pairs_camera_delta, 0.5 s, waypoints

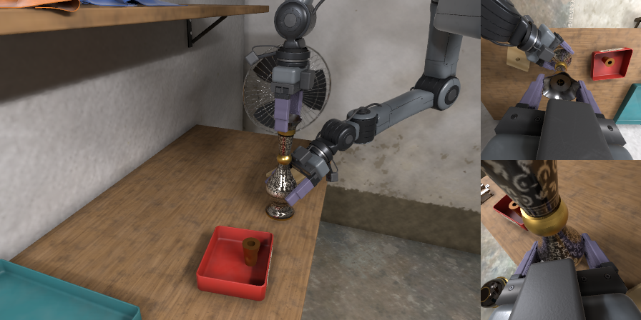R 101 77 781, -72 68 -9, -48 -40 78, 79. L 106 -88 698, -1 89 45, -49 39 -78, 63. Base. Camera 488, 1 -89 -45

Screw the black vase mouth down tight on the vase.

R: position x=+0 y=+0 z=+0 rotation rx=+0.2 ry=-0.3 rz=+0.1 grip=-10 | L: position x=+0 y=+0 z=+1 rotation rx=-0.6 ry=+53.7 rz=+27.3 grip=-10
